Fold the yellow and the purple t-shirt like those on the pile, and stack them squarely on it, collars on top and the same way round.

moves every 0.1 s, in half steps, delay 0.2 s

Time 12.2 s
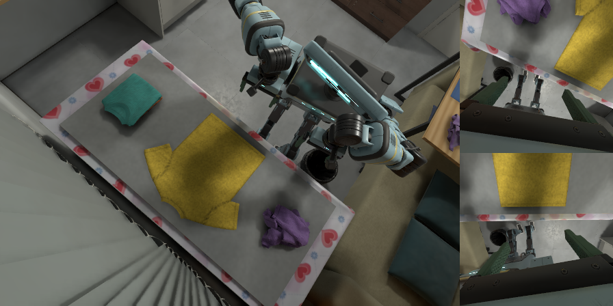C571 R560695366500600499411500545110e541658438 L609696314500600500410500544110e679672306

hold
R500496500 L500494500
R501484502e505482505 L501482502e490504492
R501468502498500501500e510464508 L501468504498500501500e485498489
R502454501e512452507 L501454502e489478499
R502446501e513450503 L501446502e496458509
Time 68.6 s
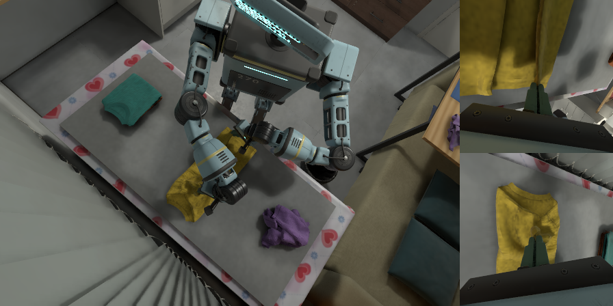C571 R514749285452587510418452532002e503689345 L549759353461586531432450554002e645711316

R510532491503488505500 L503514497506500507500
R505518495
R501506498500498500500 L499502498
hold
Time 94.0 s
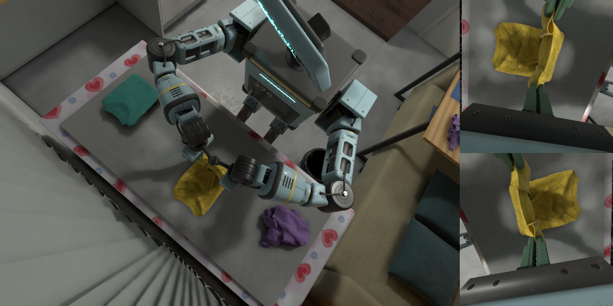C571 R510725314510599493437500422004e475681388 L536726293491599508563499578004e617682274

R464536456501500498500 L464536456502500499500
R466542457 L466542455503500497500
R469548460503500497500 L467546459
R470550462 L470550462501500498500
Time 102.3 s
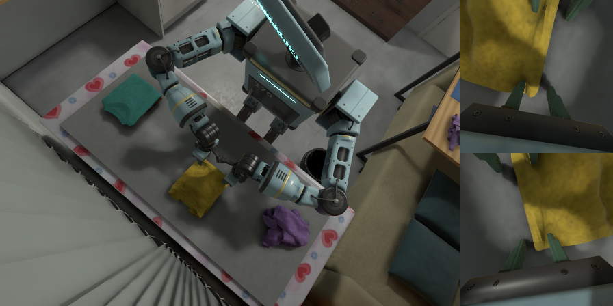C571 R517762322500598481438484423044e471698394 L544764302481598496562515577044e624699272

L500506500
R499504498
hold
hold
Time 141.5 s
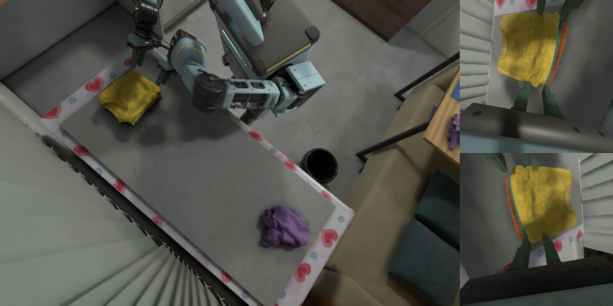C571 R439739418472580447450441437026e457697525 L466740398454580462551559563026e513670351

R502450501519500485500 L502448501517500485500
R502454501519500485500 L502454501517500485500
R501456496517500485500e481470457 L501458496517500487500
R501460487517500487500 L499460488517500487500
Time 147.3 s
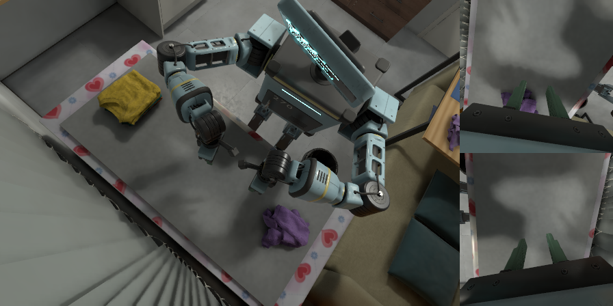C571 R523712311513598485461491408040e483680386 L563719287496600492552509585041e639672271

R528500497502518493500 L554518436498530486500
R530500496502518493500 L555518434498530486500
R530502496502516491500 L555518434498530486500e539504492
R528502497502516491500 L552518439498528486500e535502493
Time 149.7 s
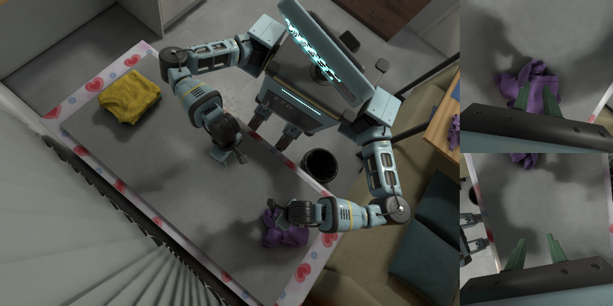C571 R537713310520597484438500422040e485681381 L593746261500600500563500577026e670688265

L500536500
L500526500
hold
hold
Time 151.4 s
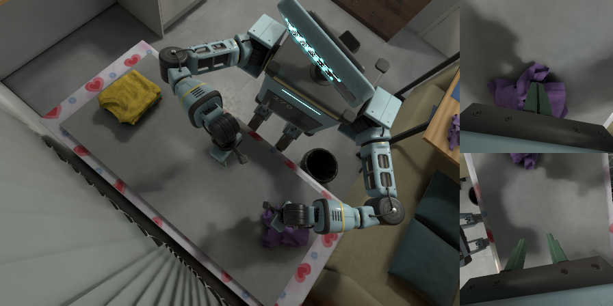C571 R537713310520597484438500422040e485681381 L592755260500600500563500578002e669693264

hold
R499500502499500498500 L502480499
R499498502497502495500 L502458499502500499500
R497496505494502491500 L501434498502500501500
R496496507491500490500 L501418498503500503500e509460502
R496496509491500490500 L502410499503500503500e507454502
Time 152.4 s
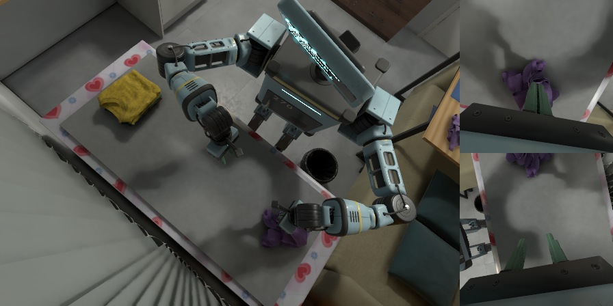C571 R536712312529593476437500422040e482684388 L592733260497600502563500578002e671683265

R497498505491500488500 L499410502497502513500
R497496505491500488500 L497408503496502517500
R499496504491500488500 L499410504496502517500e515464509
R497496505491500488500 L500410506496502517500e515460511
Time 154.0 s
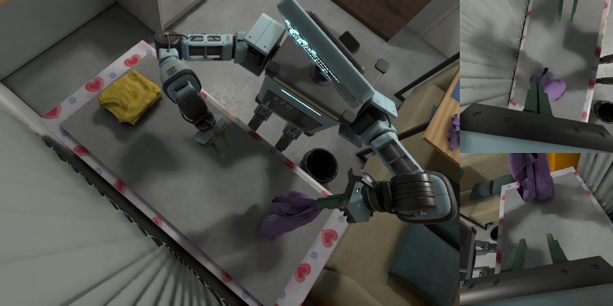C571 R534708316558567453437500422040e477696411 L589654266450587497559537572002e676655273

R499496504491500488500 L478410528498506523500e481470515
R500494506491500488500 L477410531496506524500e482468517
R500494506491500490500 L477416531495506522500e478468518
R500492506494500491500 L480428528496506517500e482474517
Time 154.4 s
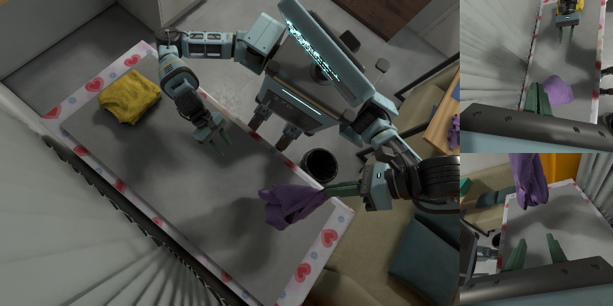C571 R534707317563558448437500422040e477697416 L585634271436577498556548568002e672648276

R501498504496500493500 L486452518499504513500e487482512
L492472510
hold
hold
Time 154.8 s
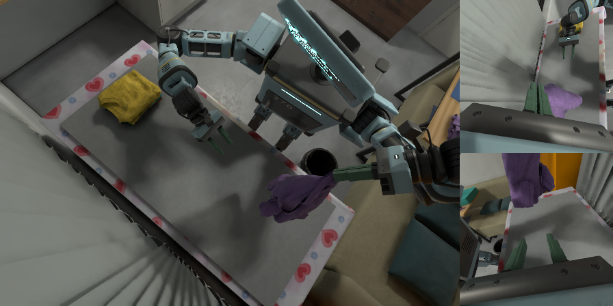C571 R534706319567551446437500422040e478699420 L581619277427568499552556564002e668643280

hold
L500500500498500501500
hold
hold
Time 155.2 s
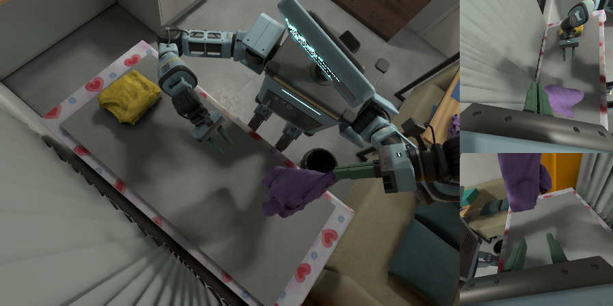C571 R534706318567550445437500422040e478699420 L581618277426568499551557565002e668642280

hold
hold
hold
hold
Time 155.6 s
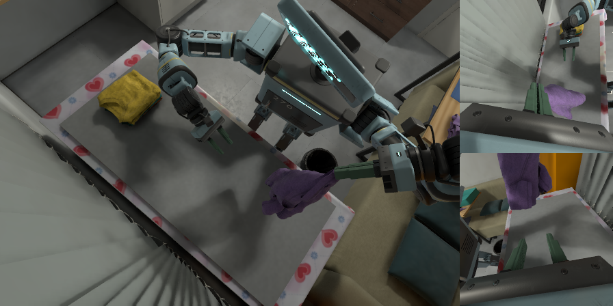C571 R534706318567550445437500422040e478699420 L581618277426568499551557564002e668642280

hold
hold
hold
hold
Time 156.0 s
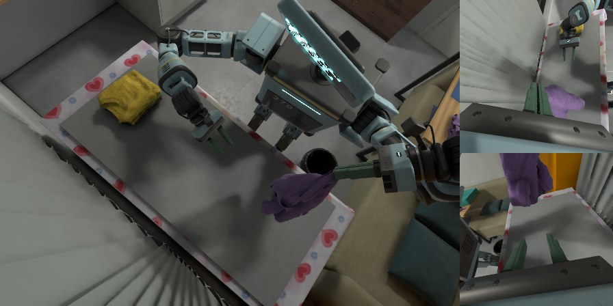C571 R534706318567550445437500422040e478699420 L581618277426568499551557564002e668642280

hold
hold
hold
hold
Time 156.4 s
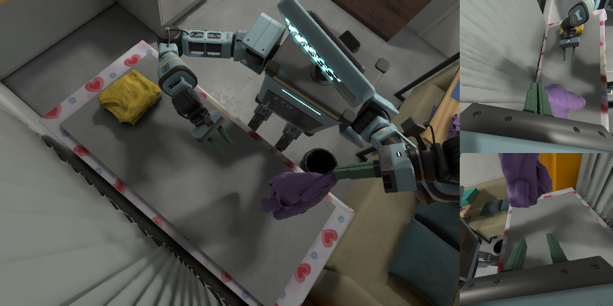C571 R534706318567550445437500422040e478699420 L581618277426568499551557564002e668642280

hold
hold
hold
hold
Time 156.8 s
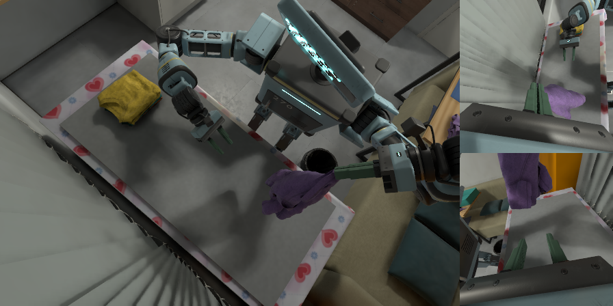C571 R534706318567550445437500422040e478699420 L581618277426568499551557564002e668642280

hold
hold
hold
hold
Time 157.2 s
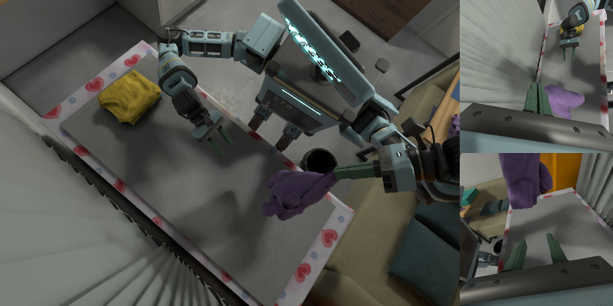C571 R534706318567550445437500422040e478699420 L581618277426568499551557564002e668642280

hold
hold
hold
hold
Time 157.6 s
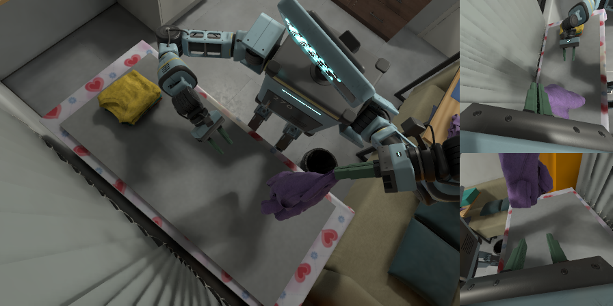C571 R534706318567550445437500422040e478699420 L581618277426568499551557564002e668642280

hold
hold
hold
hold
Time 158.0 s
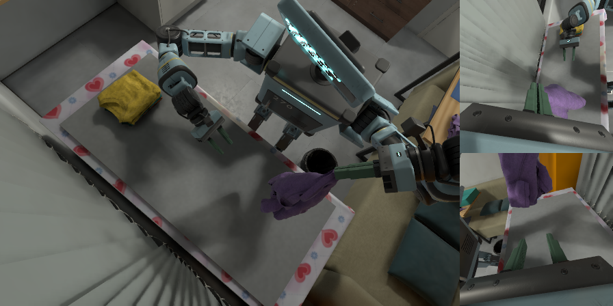C571 R534706318567550445437500422040e478699420 L581618277426568499551557564002e668642280

hold
hold
hold
hold
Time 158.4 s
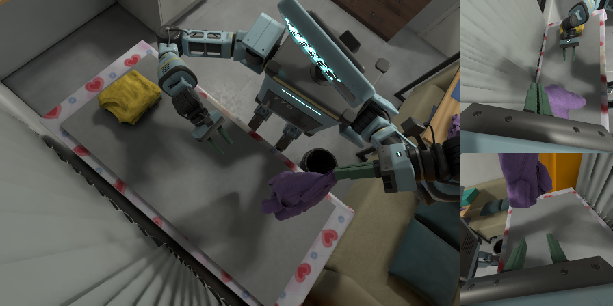C571 R534706318567550445437500422040e478699420 L581618277426568499551557564002e668642280

hold
hold
hold
hold
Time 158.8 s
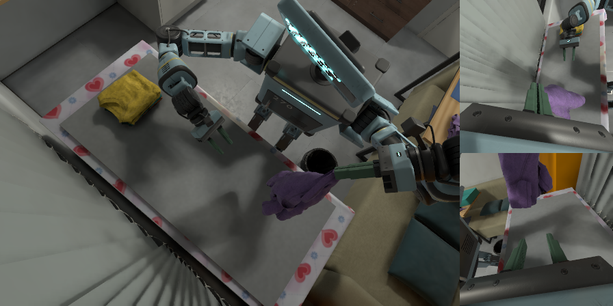C571 R534706318567550445437500422040e478699420 L581618277426568499551557564002e668642280

hold
hold
hold
R495512497498500507505 L500500500498502501500
R488524493498502515500 L500500500498504501500
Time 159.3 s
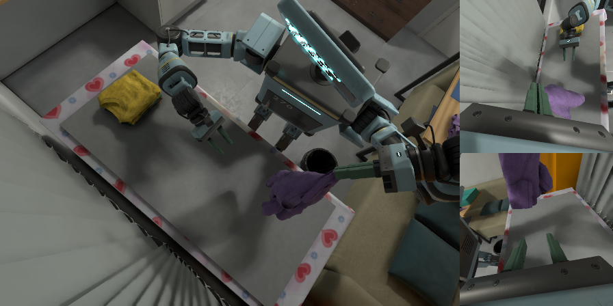C571 R534706318567550445437500422040e478699420 L581618277426568499551557564002e668642280

R479538489496504526500 L500498500496504501500
R469546485496504534500 L500498500494504502500
R467548484495504536500 L500496500492506500500
R465546484495504536500e498490494 L500496500492508500500
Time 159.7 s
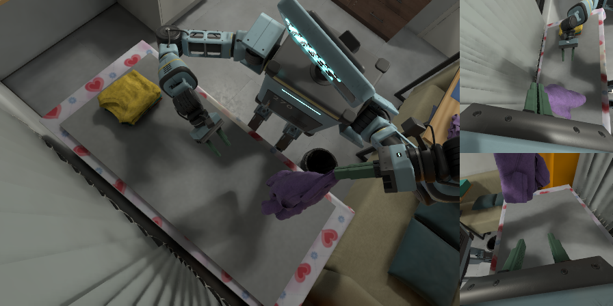C571 R531710317561556444436492423045e478699420 L581618277426567499553558562002e668642280

R465540486495504536500 L500496500487510499500
R463536487495504538500 L500496500485514500500
R463532487493504537500 L501492502484516500500
R462528487493502537500 L500494500484516500500
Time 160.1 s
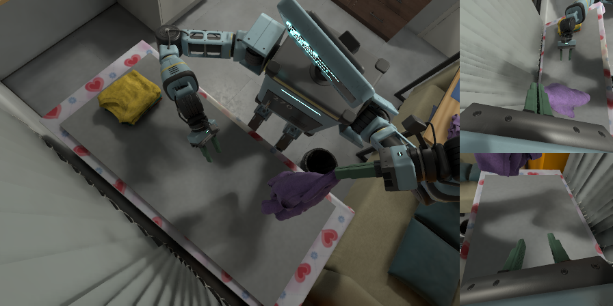C571 R524720314542568440439472426045e477698418 L581618277426567499556562555002e667642280

R462524487493502537500 L500494500480516501500
R463520487491500537500 L502494499477518500500
R465518486491500535500 L502492499477520500500
R465514486491500535500 L500490500477520500500
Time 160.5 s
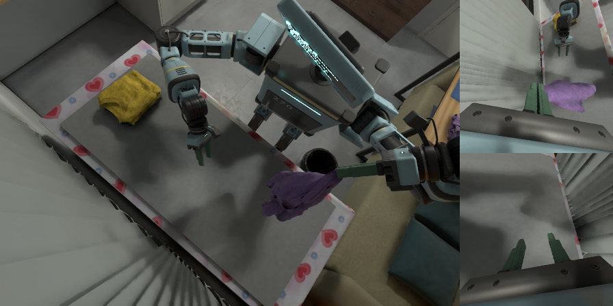C571 R516726311521574436448453429045e477698417 L581616277426567499562568539002e666642280

R467508486491500535500 L500492500477520500500
R468504488491498535500 L500492500477522500500
R470500487489496536500 L500492500477522500500e499492504
R472496487489496536500 L500492500475522500500
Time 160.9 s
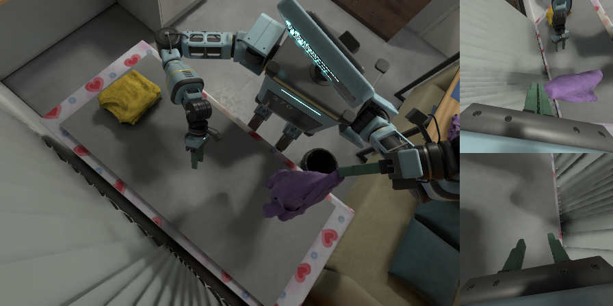C571 R509729308501572431463436433045e477699416 L581614277426567499566573517002e664641281

R476494488489496536500 L502490501473522501500
R480498489488496534500 L499494498475522498500
R484492486486496535500 L500492500477522500500
R486490485486494533500 L501492502477520500500
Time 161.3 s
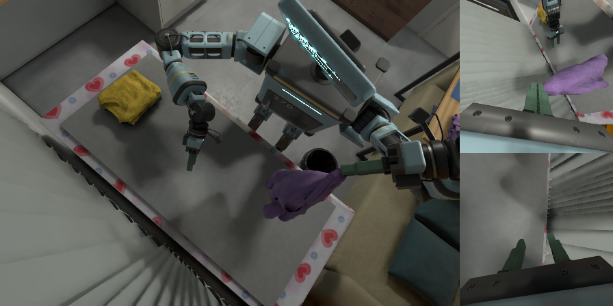C571 R503729305485565425484424437045e478699416 L581613277426567499567574493002e664640281

R490486484486492535500 L500492500477520500500
R493482487486492535500 L501490502477520500500
R497480490486492533500 L500492500479518499500
R500480494483492531500 L502494499482518501500
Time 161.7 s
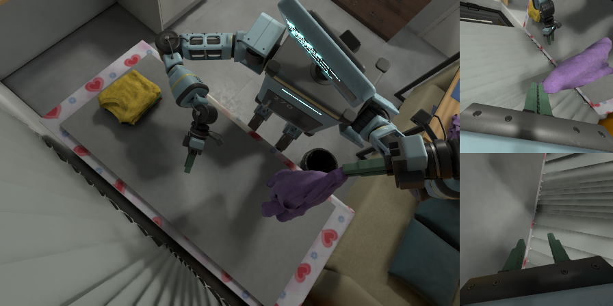C571 R499727302474551418507417445045e478702415 L581611277426567499564570470002e662639282

R504480493483490531500 L500494500482516501500
R508480492484490533500 L500494500484514500500
R512476491484490533500 L501494502485514500500
R516478492483488531500 L500496500485514500500
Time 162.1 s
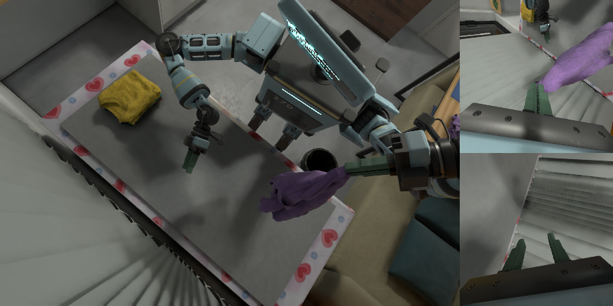C571 R500723300469535412531416456045e478704416 L581610277426567499559564452002e661639283

R519478493483486529500 L500496500490510501500
R524478496483486529500e501508504 L500496500492506500500
R529478501483486529500e501508502 L500498500494506500500
R533480502481486530500e501512504 L500500500494506500500
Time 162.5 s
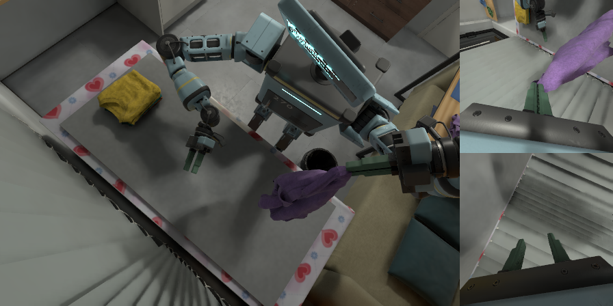C571 R503718299471516406554421470045e479707416 L581609277426567500554559440002e660638283

R536482503480486528500
R540482504482484527500
R544486509482482527500 L500500500498500501500
R547486513480482528500
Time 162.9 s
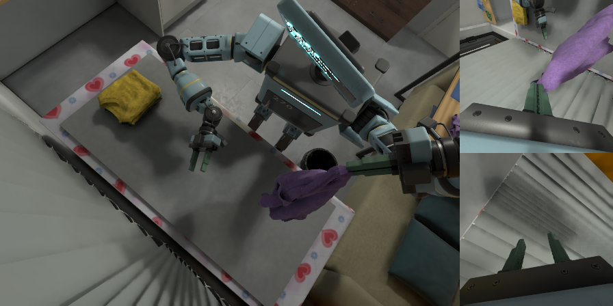C571 R510713299479498402572432486045e479709417 L581608278426567499552556436002e659638284

R550488516480482526500
R552490517482482525500
R553494521482480525500
R556496525480478526500
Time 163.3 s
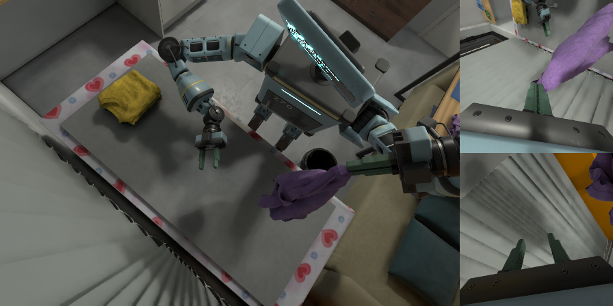C571 R520711301494482402585448504045e480713418 L581608278426567499552556435002e659638283

R557498529479478524500
R558498531479480524500e504508507
R559502534479478524500
R560504538481476523500
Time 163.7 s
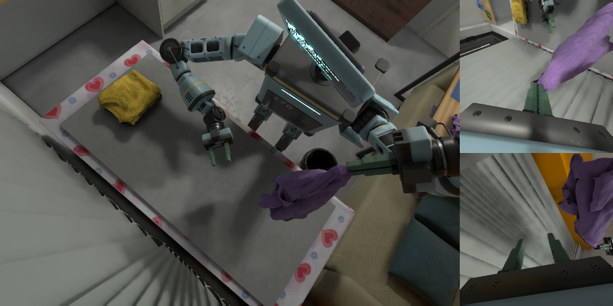C571 R532710306513469406591466524045e481716421 L581608278426567499552556435002e659638283

R559512543481476522500 L499502498
R557510545481476522500
R547512539484480519500
R534508528489486513500
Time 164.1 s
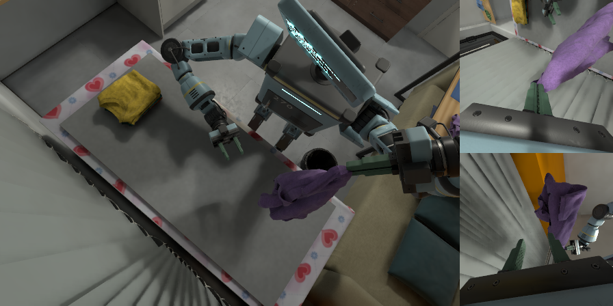C571 R544711314534460415590487542045e482717423 L581608278426567499552556435002e660638283

R519504516493492506500
hold
hold
hold
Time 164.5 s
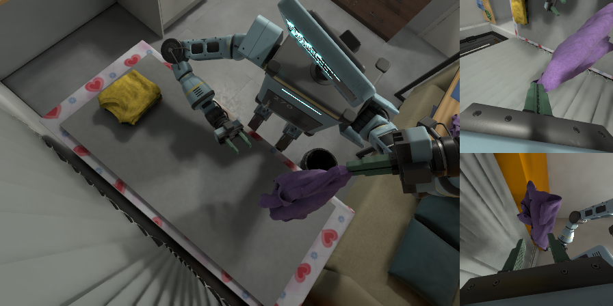C571 R552713321547457423585499552045e482718424 L581608278426567499552556435002e660638283

hold
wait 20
R496500493498498501495 L501494504499504502500
R490500486496494499500 L503486510495508503500
R487498474495492497500 L504478515491512506500
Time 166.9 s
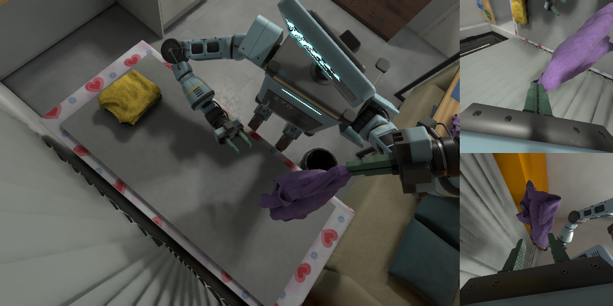C571 R552713321547457423585499552043e482718423 L581608278426567499552556435002e660638283

R486496469495490495500 L505474519490516509500
R489496464493488496500 L506474521488518509500
R492496463493488496500 L505476519488518509500
R496496462493488496500e501498448 L505478517488518509500e505494505
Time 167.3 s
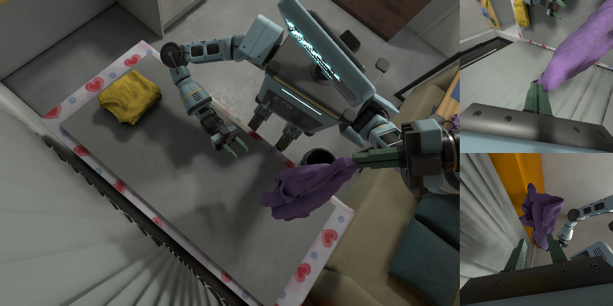C571 R549712315551453428582500558040e482717418 L582604281423563502542554427002e660637284

R498496461495488495500 L504480515490518509500
R501496463495488495500 L504482514490516509500
R503494464492488494500 L502484514492514508500
R507494463492488494500 L501488510493510506500
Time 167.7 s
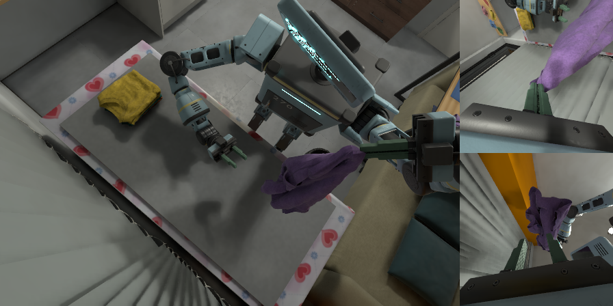C571 R548712307556448436576500565040e482717408 L583599285419559508529550418002e660636285

R512492460494488491500 L502490508495508505500
R519492456494488491500 L502490508495508503500
R525490452492486492500 L504490507497506503500
R528488449492486492500 L502490508497506503500
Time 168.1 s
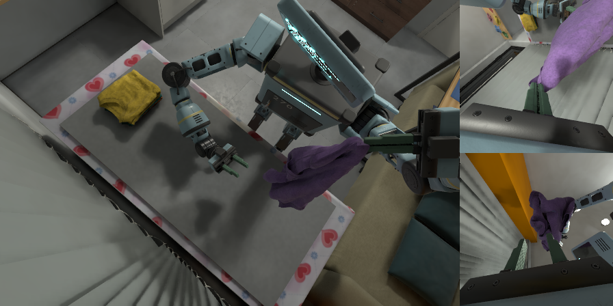C571 R550710298558441444569500572040e485719396 L583596287417555511520547414002e660636285

R531488451494488491500 L502494506495506503500
R529490459496490493500 L501496504497506503500
R524494471497492495500 L501498502499504502500
R512496484
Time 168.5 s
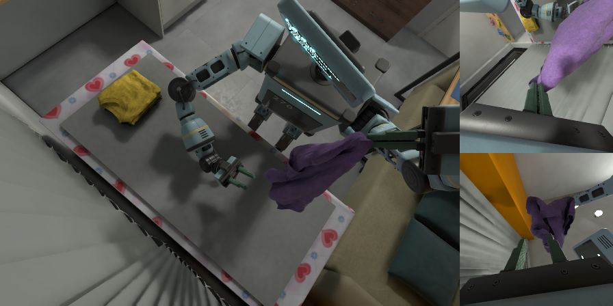C571 R556708288560435453562500579040e491721382 L584595288417554513515544412002e659635286

hold
hold
hold
hold
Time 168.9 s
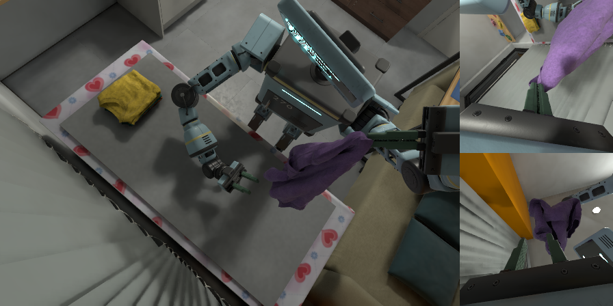C571 R558707285560433456560500580040e494722376 L584594288417554514514544411002e659636285

hold
hold
hold
hold
hold
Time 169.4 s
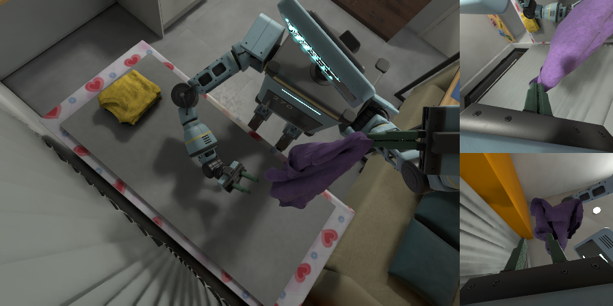C571 R558707285560433456560500580040e494722376 L584594288417554514514544412002e659636285

hold
hold
hold
hold
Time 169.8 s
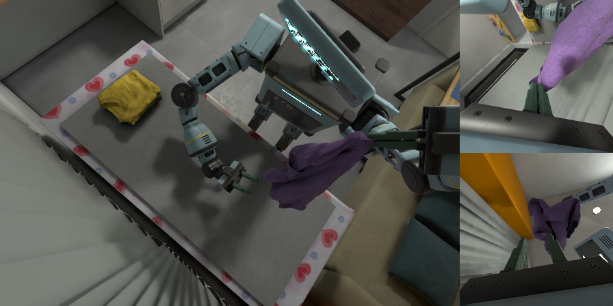C571 R558707285560433456560500580040e494722376 L584594288417554514514544412002e659636285

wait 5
R503494497500498500510
R507486494499496498500
R513476493498494499500
R516472492497494497500
R520470489497492497500
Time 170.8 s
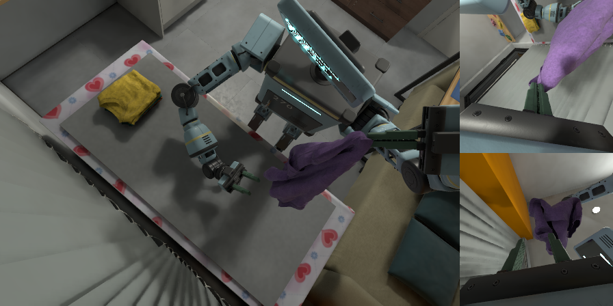C571 R559706284560433456559500581050e495721375 L584594288417554514514544411002e659636285

R520470489499492496500
R520468489497492497500
R520472489497492497500
R522474488
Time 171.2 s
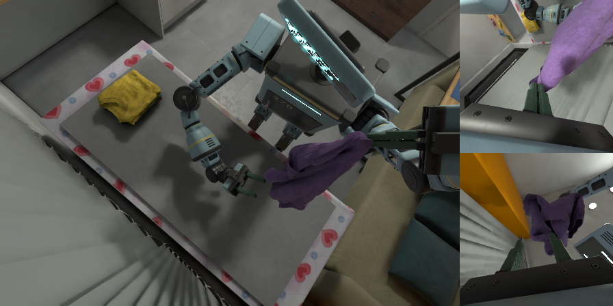C571 R563699282561431461554500584050e497719371 L584594288417554514514544411002e659636285

R521474486
R521472486
R519474487
R518480489
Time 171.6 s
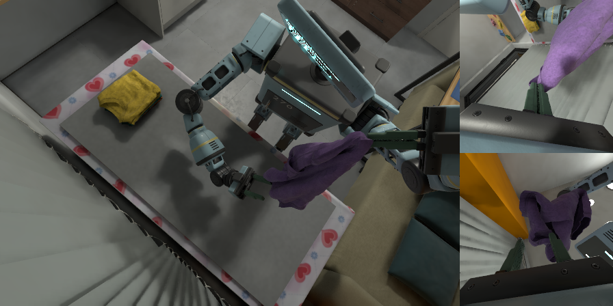C571 R567693279561429464551501586050e499718366 L584595288417554514514544412002e659636285

R514486492
R507492496
hold
hold
